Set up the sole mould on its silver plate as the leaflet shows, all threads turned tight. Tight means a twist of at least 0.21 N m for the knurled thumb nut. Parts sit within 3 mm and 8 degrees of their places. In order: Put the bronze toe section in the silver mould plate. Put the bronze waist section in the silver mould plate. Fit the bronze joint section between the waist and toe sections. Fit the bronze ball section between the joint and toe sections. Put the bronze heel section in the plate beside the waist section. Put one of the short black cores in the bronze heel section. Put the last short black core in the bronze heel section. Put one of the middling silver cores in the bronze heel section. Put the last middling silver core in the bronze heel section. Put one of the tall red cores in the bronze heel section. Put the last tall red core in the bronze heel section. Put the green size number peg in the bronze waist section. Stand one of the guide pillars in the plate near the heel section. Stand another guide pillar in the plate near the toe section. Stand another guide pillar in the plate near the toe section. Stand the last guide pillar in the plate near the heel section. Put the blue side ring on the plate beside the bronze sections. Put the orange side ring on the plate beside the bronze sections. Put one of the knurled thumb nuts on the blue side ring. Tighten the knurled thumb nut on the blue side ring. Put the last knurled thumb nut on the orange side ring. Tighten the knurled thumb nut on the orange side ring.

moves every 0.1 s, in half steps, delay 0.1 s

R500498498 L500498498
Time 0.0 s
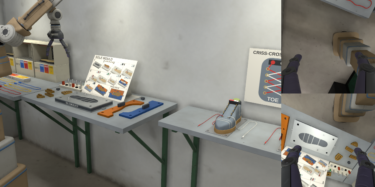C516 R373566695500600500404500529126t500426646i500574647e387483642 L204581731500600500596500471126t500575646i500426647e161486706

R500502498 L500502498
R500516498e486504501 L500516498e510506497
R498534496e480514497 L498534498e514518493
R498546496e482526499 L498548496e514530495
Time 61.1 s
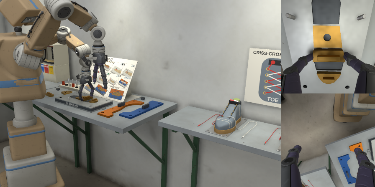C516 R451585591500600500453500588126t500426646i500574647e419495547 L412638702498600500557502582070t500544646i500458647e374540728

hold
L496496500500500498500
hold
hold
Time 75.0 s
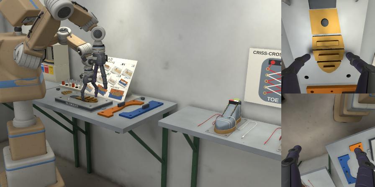C516 R451585591500600500453500588126t500426646i500574647e419495547 L418635698499600499563501578087t500552646i500448646e376539723

L457480551500540500500
L457484551500540500500
L455488553500540500500e466472538
L455490551500540502500e466478536
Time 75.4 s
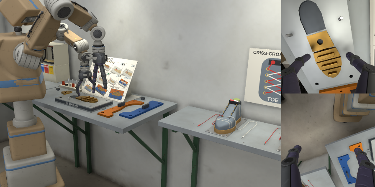C516 R451585591500600500453500588126t500426646i500574647e419495547 L410630707500600500581500558087t500552646i500448646e369534733

L457492549500538502500e466486536
L457494551500540502500e464488536
L457494553500540500500
L457494551500540500500e460498539
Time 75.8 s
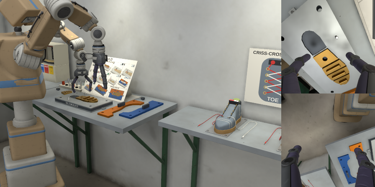C516 R451585591500600500453500588126t500426646i500574647e419496547 L401629719500600500596500529087t500552646i500448646e359529743

L457496551500540500500e459508541
L457498551500540500500e458508537
L457498551500540500500e454512537
L457498549502540500500e456512533
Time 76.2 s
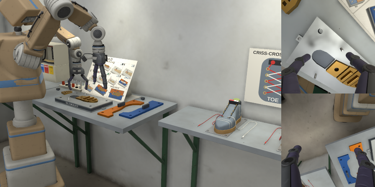C516 R451585591500600500453500588126t500426646i500574647e419496547 L392628730500600500600500501087t500552646i500448646e349530752

L457500549502540502500e456512531
L459500549500540500500e454514529
L459502549500540500500e454514527
L457502551500540500500e453510523
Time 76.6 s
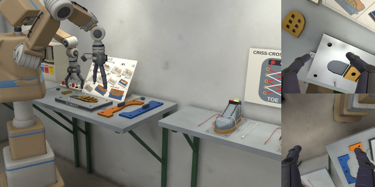C516 R451585591500600500453500588126t500426646i500574647e419495547 L384629740500600499596500472087t500552646i500448646e338532758

L457502549500540500500e451520523
L459504549502540500500e453522521
L457506549502540500500
L459508549502540500500
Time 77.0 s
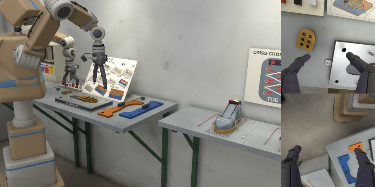C516 R451585591500600500453500588126t500426646i500574647e419495547 L376630750500600500586499448087t500552646i500448646e329535762

L459512549500540500500
L461516547500538502500e465522510
L468524536500530502500e476524508
L478528526502520500500e486520505
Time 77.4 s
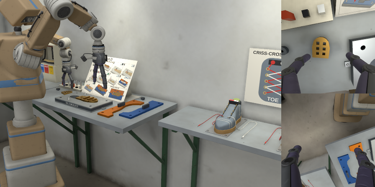C516 R451585591500600500453500588126t500426646i500574647e419496547 L367634761500600499565500424087t500552646i500448646e319540765

L489518513502510500500
hold
L498498496
hold
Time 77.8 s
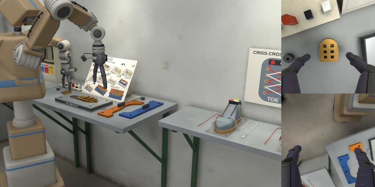C516 R451585591500600500453500588126t500426646i500574647e419496547 L365637764500600500560500420087t500552646i500448646e318541765

hold
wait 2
L502496498
L502496496
hold
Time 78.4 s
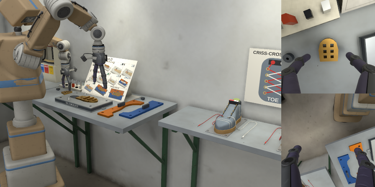C516 R451585591500600500453500588126t500426646i500574647e419496547 L365637764500600500560500420087t500552646i500448646e318541765

hold
hold
L498510498500502500500
L498522498e502526504
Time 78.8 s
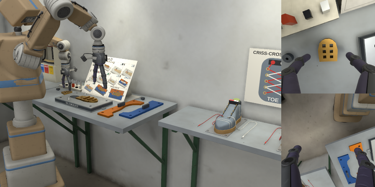C516 R451585591500600500453500588126t500426646i500574647e419496547 L365637763500600500560500420087t500552646i500448646e318541765

L498528498
L496526498
L498518498
L498510498
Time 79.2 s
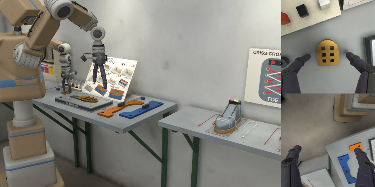C516 R451585591500600500453500588126t500426646i500574647e419495547 L365643763499600500560500420087t500552646i500448646e319545766

L498504498
hold
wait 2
Lt500496500i500506500
hold
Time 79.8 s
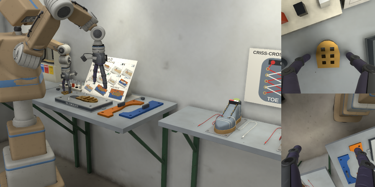C516 R451585591500600500453500588126t500426646i500574647e419495547 L365645763500600500560500420087t500552646i500448646e319546766

hold
Lt500498500i500505500
Lt500498500i500505500
Lt500503500i500505500
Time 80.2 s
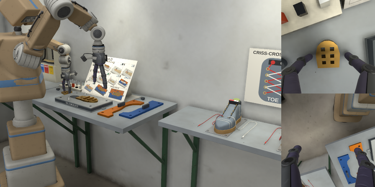C516 R451585591500600500453500588126t500426646i500574647e419495547 L365645763500600500560500420077t500548646i500454646e319546766

Li500505500
Li500505500
Li500505500
Li500505500
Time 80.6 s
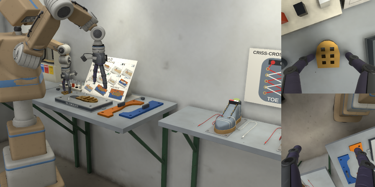C516 R451585591500600500453500588126t500426646i500574647e419495547 L365645763500600500560500420074t500551646i500460646e319546766

Li500505500
Li500505500
Lt500495500i500503500
Lt500488500i500513498
Lt500480498i500524494
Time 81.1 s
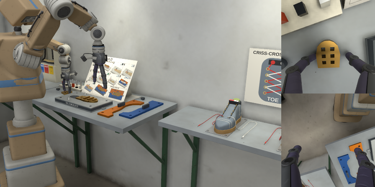C516 R451585591500600500453500588126t500426646i500574647e419495547 L365645763500600500560500420069t500550646i500464647e319546766

Lt500477497i500532490
Lt500482497
Lt500476495i500532489
L502486496500496498500t500476495
L503470490500492498500
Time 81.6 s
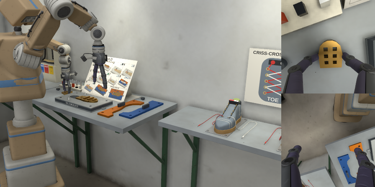C516 R451585591500600500453500588126t500426646i500574647e419495547 L365645763500600500560500420052t500540646i500472645e319546766

L507462482500482500500i500532488
L512460473500472500500
L516466467500464500500
L518474465500460500500
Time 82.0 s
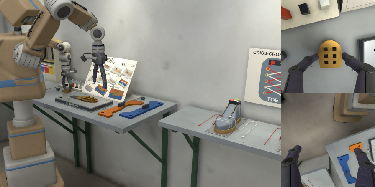C516 R451585591500600500453500588126t500426646i500574647e419495547 L367638759501600500572499430051t500540646i500472646e320544765

L516480463500460502500
L518482463500462500500
L518484463500462500500
L518484465500460500500
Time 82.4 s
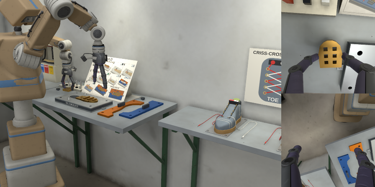C516 R451585591500600500453500588126t500426646i500574647e419495547 L371635752500600500588500453051t500540646i500472646e325543764

L516486465500462500500e530492492
L518486465500462500500e530492492
L516488465498460500500e529494490
L516488465498460498500e529494488
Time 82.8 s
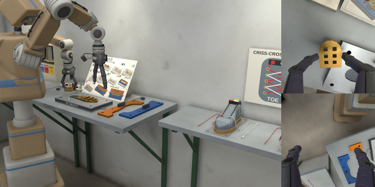C516 R451585591500600500453500588126t500426646i500574647e419495547 L374633746500600500597500476051t500540646i500472646e329542763

L516488463500460498500e535482484
L516488465500462500500e533482486
L518490465500462500500e531492488
L518490465500460500500e533498486
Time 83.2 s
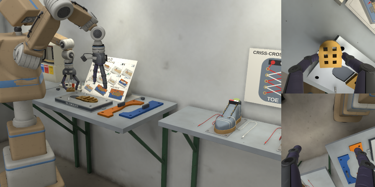C516 R451585591500600500453500588126t500426646i500574647e419496547 L378632739500600500600500504051t500540646i500472646e335539761

L516492465500462500500e531496486
L516492465500462498500
L516492465500460498500
L516492465498460500500e533492480
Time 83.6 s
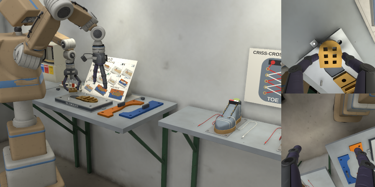C516 R451585591500600500453500588126t500426646i500574647e419496547 L383631731500600500593500536051t500540646i500472646e343539757

L516494465498462500500e533482478
L516494465500462500500
L516496467500462500500
L516498467500462500500
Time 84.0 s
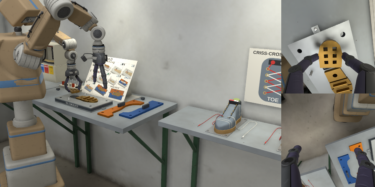C516 R451585591500600500453500588126t500426646i500574647e419496547 L387631724500600500580500560051t500540646i500472646e350537753

L514502469500464498500
L512510475500472498500
L507512482500482500500
L501504492500492500500
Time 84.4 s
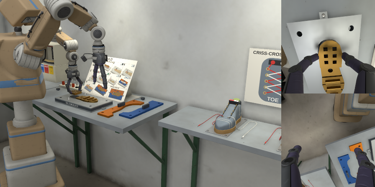C516 R451585591500600500453500588126t500426646i500574647e419496547 L390633718500600500563500577051t500540646i500472646e355539750

hold
hold
hold
hold
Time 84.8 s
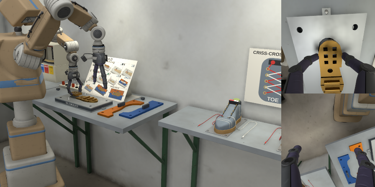C516 R451585591500600500453500588126t500426646i500574647e419496547 L390634718500600500562500579051t500540646i500472646e355540750

L498496500
L496496502
hold
hold
hold
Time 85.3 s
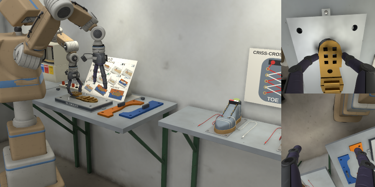C516 R451585591500600500453500588126t500426646i500574647e419496547 L390634718500600500562500578051t500540646i500472646e355540750

L496494496498500502500
L493494492496500502500
hold
L496496496
hold
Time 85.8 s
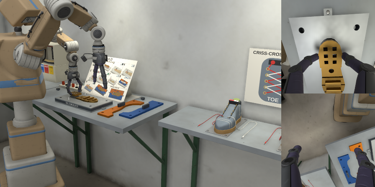C516 R451585591500600500453500588126t500426646i500574647e419496547 L389633717499600498562502578051t500540646i500472646e355540750

hold
L498502498502500502500
L498508498504500504500
L498510500506500506500
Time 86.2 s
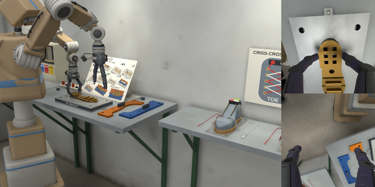C516 R451585591500600500453500588126t500426646i500574647e419496547 L389635717497600500562502578051t500540646i500472646e356541749

L498508500506500506500
L498506498
L498502498
L498498500500500498500
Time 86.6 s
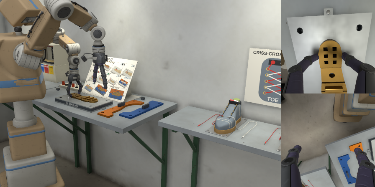C516 R451585591500600500453500588126t500426646i500574647e419496547 L389637717494600502562502579051t500540646i500472646e359542747

L498496500
L498496500498500496500
L498498498496500494500
L496498500496500494500
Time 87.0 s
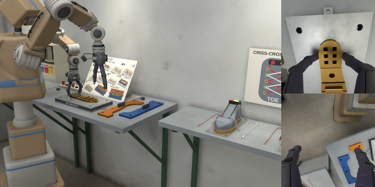C516 R451585591500600500453500588126t500426646i500574647e419496547 L389638717497600501562501579051t500540646i500472646e357542748

L496496500496500496500
hold
L498496500
hold
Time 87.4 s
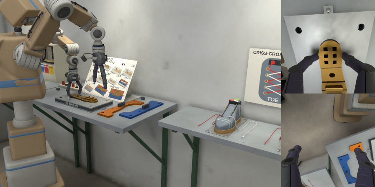C516 R451585591500600500453500588126t500426646i500574647e419496547 L389638717498600499562502578051t500540646i500472646e356543750

hold
L498498500t500488498i500517495
Lt500499500i500501500
Lt500502500i500498500
Lt500504500i500496500
Lt500507500i500488500
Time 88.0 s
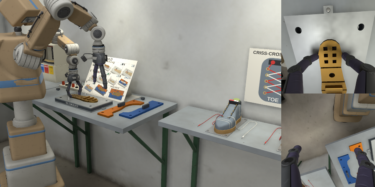C516 R451585591500600500453500588126t500426646i500574647e419496547 L389638717498600499562502578057t500542646i500469646e356543750

Lt500507500i500487500
Lt500503500i500490500
Lt500496500i500494500
Li500499500
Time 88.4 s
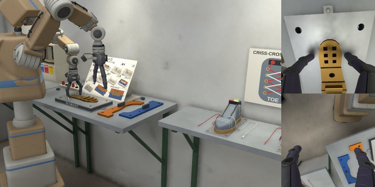C516 R451585591500600500453500588126t500426646i500574647e419496547 L389638717498600499562502578073t500548646i500458646e356543750

Li500501500
L496490500
L496478502
L493464513
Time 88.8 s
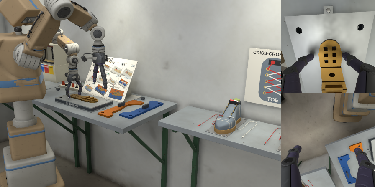C516 R451585591500600500453500588126t500426646i500574647e419496547 L389636717499600499562502578069t500543646i500458646e355542750

L486456529
L483460539
L483472539
L488484527
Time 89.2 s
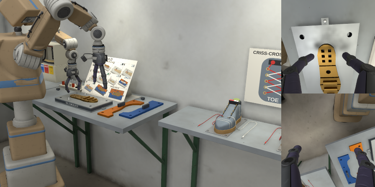C516 R451585591500600500453500588126t500426646i500574647e419496547 L387629723499600499562502579069t500543646i500458646e350538753

hold
L496496502
hold
hold
L491494519500498500500t500488500i500512500
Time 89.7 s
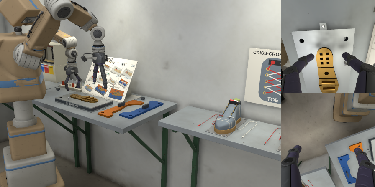C516 R451585591500600500453500588126t500426646i500574647e419496547 L386628725498600499562502578069t500543646i500458646e347537755

L483490541500496500500e469492516
L470488568500494498500t500488500i500512500e446488526
L464486587502492498500t500488500i500512500e436494528
L461484599502490500500t500498500i500503500
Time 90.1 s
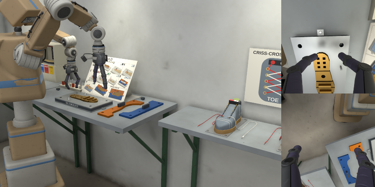C516 R451585591500600500453500588126t500426646i500574647e419495547 L382626736499600499559502580045t500531646i500469647e337535760

L459486603500490500500t500491498i500514497
L459486603500490500500t500498500i500503500
L459488601502490500500t500490498i500512497
L459490601504490500500t500499501i500499501
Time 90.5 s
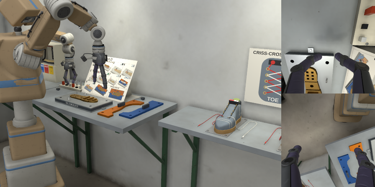C516 R451585591500600500453500588126t500426646i500574647e419496547 L374624755499600498554502584027t500523645i500479645e325536763

L459492603504490500500t500494499i500509498
L459496603502490500500t500502501i500497502
L459500603502488500500t500502501e488500501
L461506601504488500500i500495502
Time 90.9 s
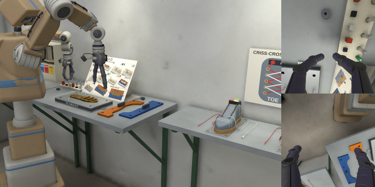C516 R451585591500600500453500588126t500426646i500574647e419496547 L365623779500600498547502588020t500519645i500483645e316538765

L461512601504490500500
L464528593504492500500
L469540580504492500500i500499500
L481544551
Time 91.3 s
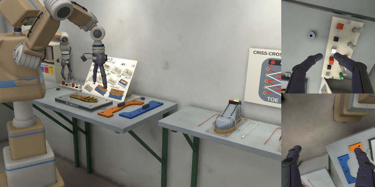C516 R451585591500600500453500588126t500426646i500574647e419496547 L357627797500600499541501591026t500522646i500479647e318540765

L491542523
L498526504
hold
hold
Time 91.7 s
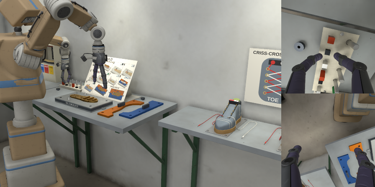C516 R451585591500600500453500588126t500426646i500574647e419496547 L354635804500600500539500592027t500522646i500479647e322545765

hold
hold
hold
L500496494
L502496494
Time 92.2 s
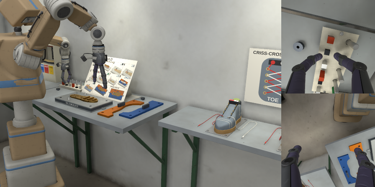C516 R451585591500600500453500588126t500426646i500574647e419496547 L355636804500600500539500592027t500522646i500479647e322545765

hold
L500496496
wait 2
L496506496500498500500
L496514496
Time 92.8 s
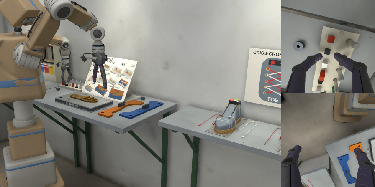C516 R451585591500600500453500588126t500426646i500574647e419496547 L355635804500600500539500592027t500522646i500479647e321545765

L496518496
L498516496
L498510496
L500506496e506516502
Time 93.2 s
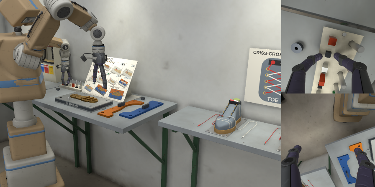C516 R451585591500600500453500588126t500426646i500574647e419496547 L354639804500600500538500592027t500522646i500479647e322547765

hold
L498500498
hold
hold
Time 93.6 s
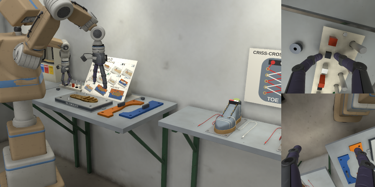C516 R451585591500600500453500588126t500426646i500574647e419496547 L355640804500600500538500592026t500522646i500479646e322549765

Lt500495500i500504500
hold
Lt500495500
Lt500495500i500504500
Lt500495500i500504500
